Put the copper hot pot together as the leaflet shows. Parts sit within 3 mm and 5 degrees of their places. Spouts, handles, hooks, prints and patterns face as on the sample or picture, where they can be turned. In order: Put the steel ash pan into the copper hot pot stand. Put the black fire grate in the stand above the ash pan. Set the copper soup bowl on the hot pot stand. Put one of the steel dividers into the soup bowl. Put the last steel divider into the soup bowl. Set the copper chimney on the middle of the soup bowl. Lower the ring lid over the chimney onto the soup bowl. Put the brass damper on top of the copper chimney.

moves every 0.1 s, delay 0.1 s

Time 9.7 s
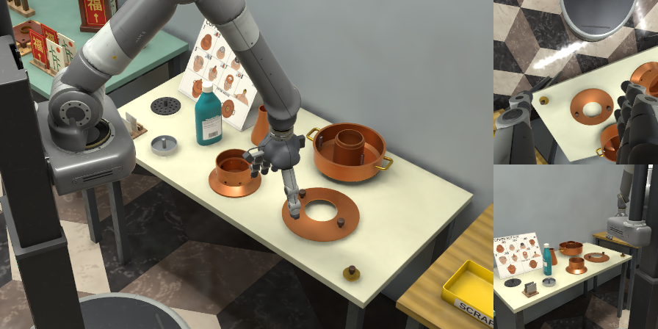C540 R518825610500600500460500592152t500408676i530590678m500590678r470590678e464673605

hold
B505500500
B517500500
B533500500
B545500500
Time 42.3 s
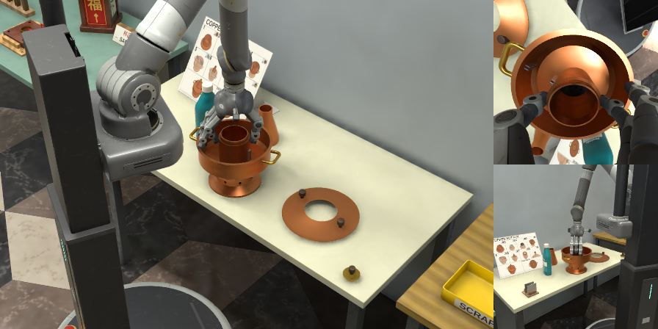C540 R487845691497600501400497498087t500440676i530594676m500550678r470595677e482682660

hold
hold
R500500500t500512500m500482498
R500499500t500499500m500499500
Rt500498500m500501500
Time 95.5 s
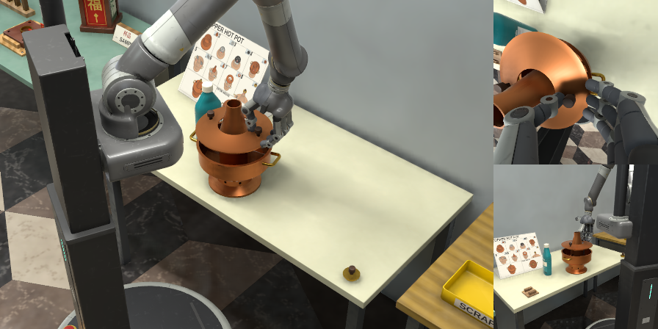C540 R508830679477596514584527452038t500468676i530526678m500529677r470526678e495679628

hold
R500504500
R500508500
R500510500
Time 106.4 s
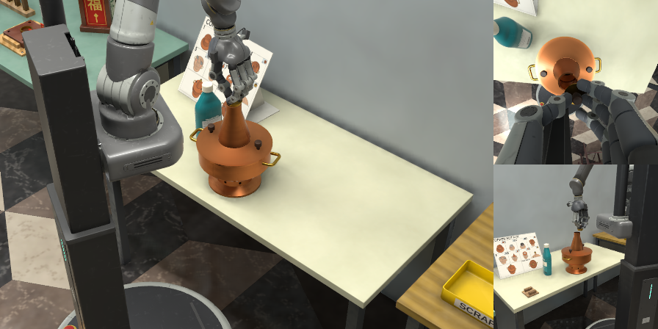C540 R487801685510599492580487441013t500482675i530510676m500519679r470511676e446655639

R500499500
hold
hold
R500501506
R500503512501500501500
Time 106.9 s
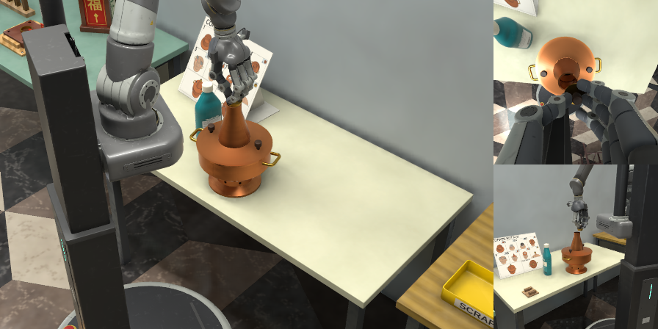C540 R487801685510599492580487441013t500482675i530510676m500519679r470511676e446655639

R500506514
R500508511
R499507507
R499507502
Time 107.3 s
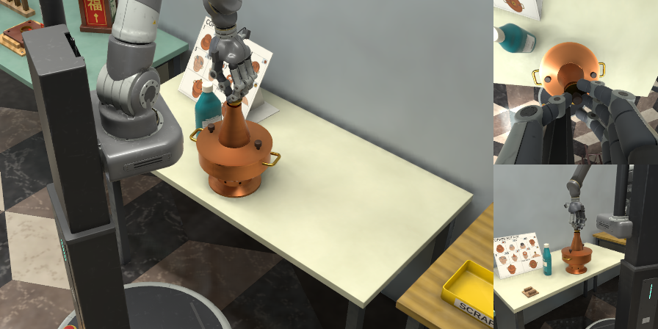C540 R487804691509599493580488441013t500482675i530510676m500519679r470511676e448657643

R500507500
R500507499
hold
R501504501t500507498m500492497
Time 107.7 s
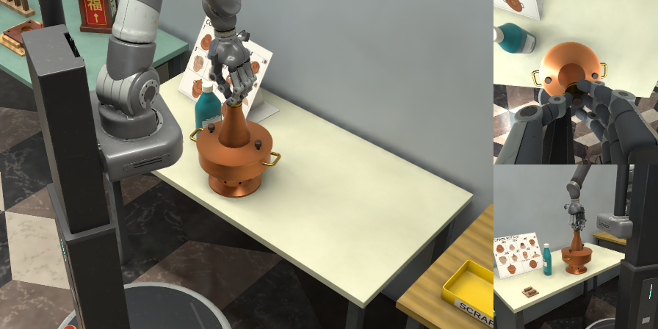C540 R487806691509599493580489441013t500483675i530510676m500519679r470511676e449658645

Rm500491497r500499500
hold
Ri500499500
R501500500
R501495500
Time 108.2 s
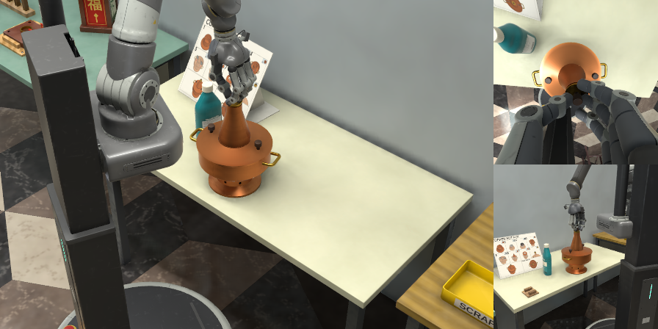C540 R487806691509599493580489441013t500484675i530511676m500520679r470510676e449658645

R501491500
R500490500
R500493500t500506498i500501501r500501500
Rt500505498m500491497
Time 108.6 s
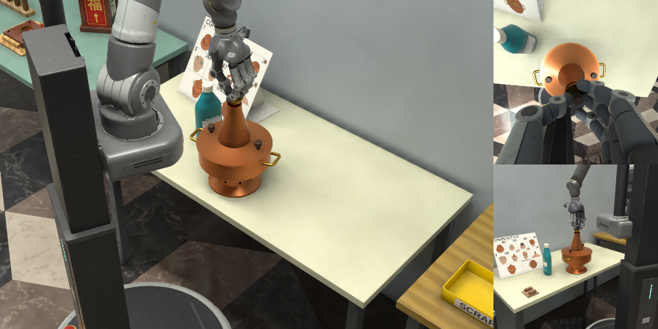C540 R487803691509599493580489441013t500484675i530510676m500520679r470510676e448657643

hold
hold
R500503500r500501501
R500507501501500501500
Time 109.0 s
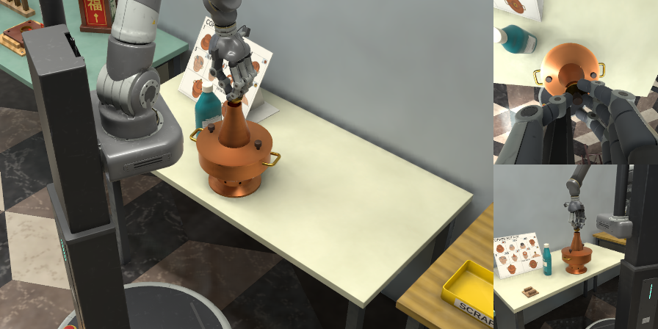C540 R487802691509599493580488441013t500483675i530511677m500520679r470511676e448657643

R500509501
R500508500
R500506500t500504499m500492498
R500506500
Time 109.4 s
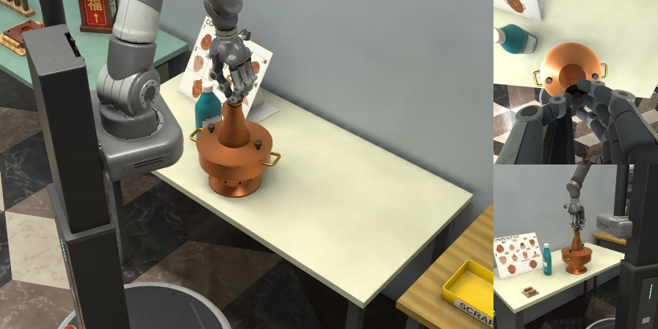C540 R487805691508599494580490441013t500484675i530511677m500520679r470512677e449658645

hold
R501506500t500504499
hold
hold
R501501500
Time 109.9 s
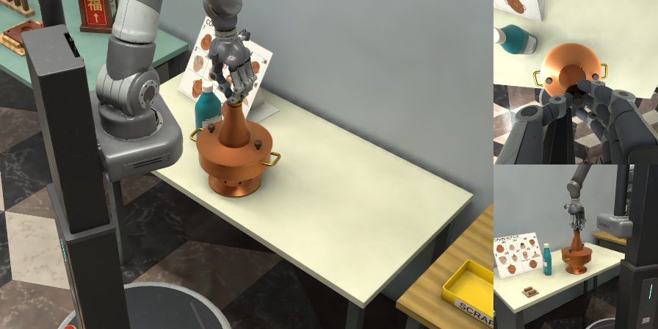C540 R487805691509599494580490441013t500484675i530511677m500521679r470512677e450658645

R500496500
R500492500
R500490500t500505498r500499500
hold
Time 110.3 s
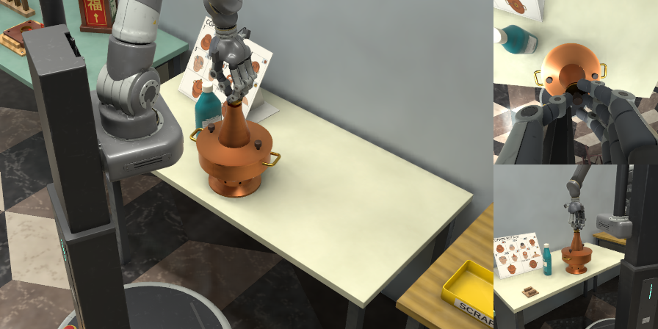C540 R487803691508599494580490441014t500483675i530511677m500520680r470512677e449657643

R500498500t500504498
Rt500504499
Rr500501500
Ri500501500
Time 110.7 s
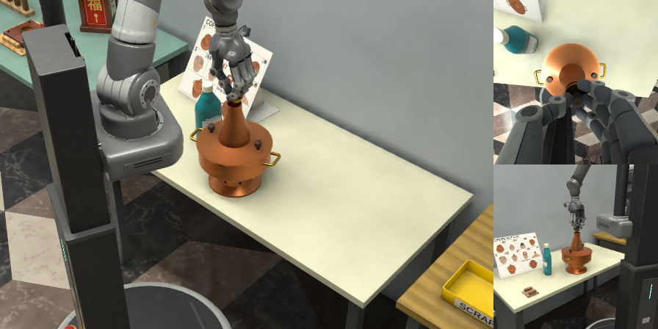C540 R487802691508599494580490441014t500483675i530511677m500520680r470511677e448657643

R501501500498500502500t500504499
R501502500496500505500m500493498
R501503500496500505500
R500504500498501504500t500503499e511505504
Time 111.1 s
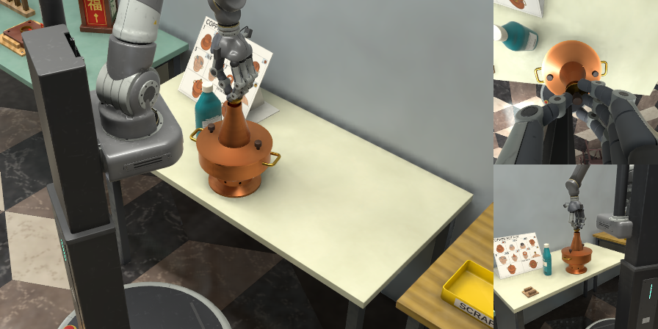C540 R487803691504599490580491441014t500483676i530512677m500520680r470512677e450658644

R499504500
R501505500500500501500
R500506500
R500506500
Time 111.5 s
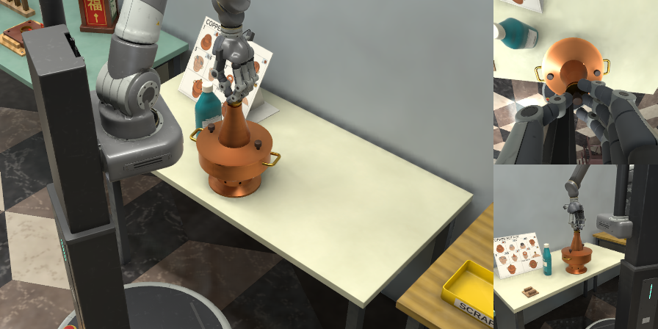C540 R487805691501599489580493441014t500483676i530512677m500520680r470512677e453659646

R500505500
R500504500
R500502500
hold
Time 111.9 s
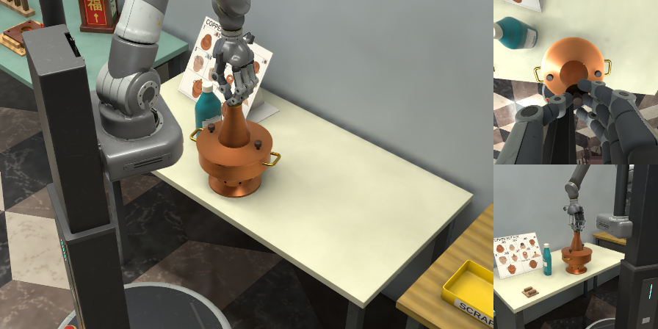C540 R487807691501599489580493441014t500483676i530512677m500520680r470512677e454660647

hold
Rt500502499m500497499
R500499500t500501500m500499500
Rt500498500i500502500m500502500r500502500
Rt500497500i500503500m500503500r500503500
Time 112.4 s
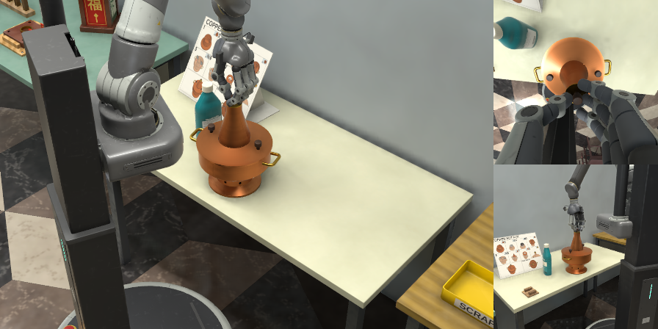C540 R487807691501599489580493441015t500483676i530512677m500521680r470512677e454660647

Rt500496500i500505500m500504499r500505500
Rt500500499i500501500m500499500r500501500
R500497500t500492500i500509501m500505499r500509501
R500493500t500484500i500517501m500512499r500517501
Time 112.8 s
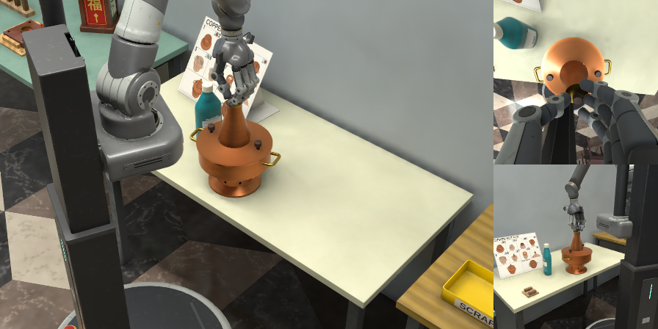C540 R487807691501599489580493441020t500480676i530516677m500524680r470516677e454660647

R500487500t500483501i500518501r500518501
R500482500t500488500i500513500r500513500
R500474500i500507500m500503499
R500467500
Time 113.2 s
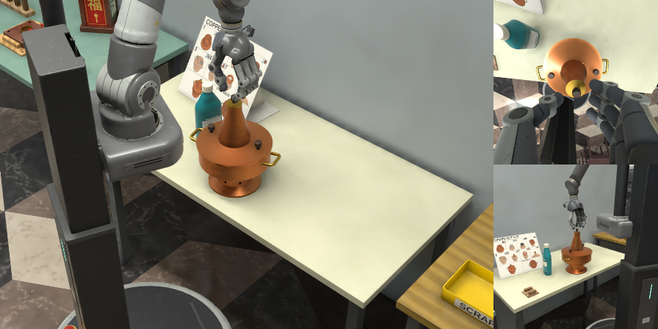C540 R487800691501599489580493440047t500464676i530533678m500535679r470534678e452658644

R500467500
R500473500t500499500
R500481500499500500500
R500488500
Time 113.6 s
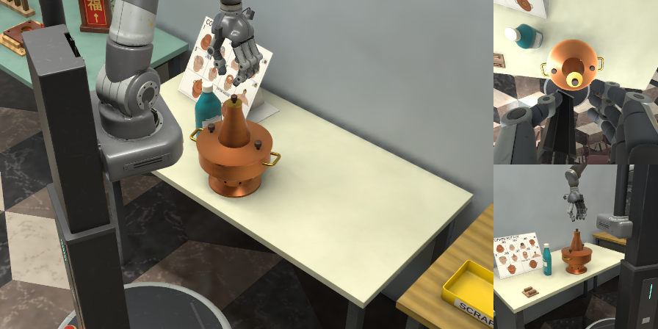C540 R487787691501599489580493441049t500463676i530535678m500535678r470535678e446654636

R500494500
hold
hold
hold
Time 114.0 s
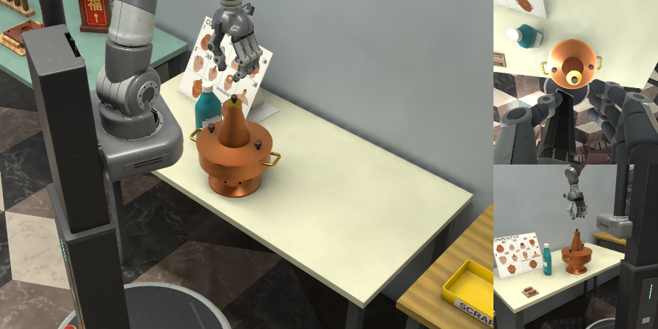C540 R487784691501599489580492441049t500463676i530535678m500535678r470535678e445654634

hold
hold
hold
hold
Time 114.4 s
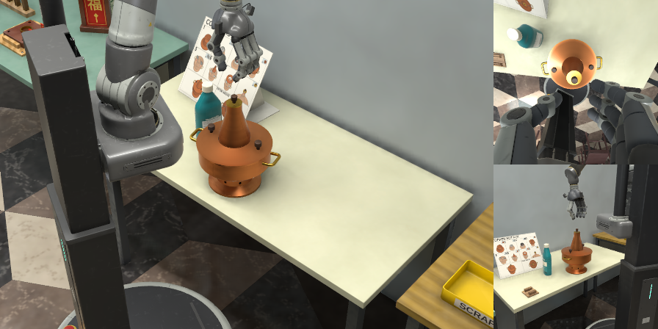C540 R487784691501599489580492441049t500463676i530535678m500535678r470535678e445654634

hold
hold
hold
hold
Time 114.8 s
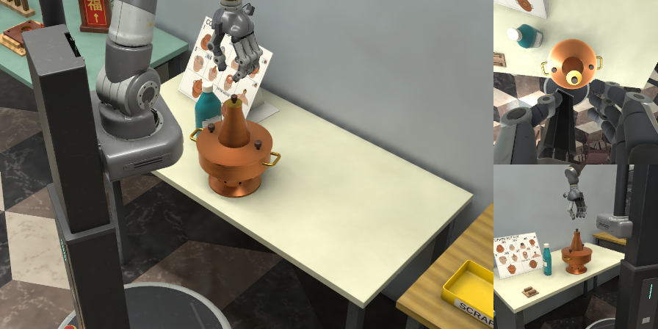C540 R487784691501599489580492441049t500463676i530535678m500535678r470535678e445654634

done
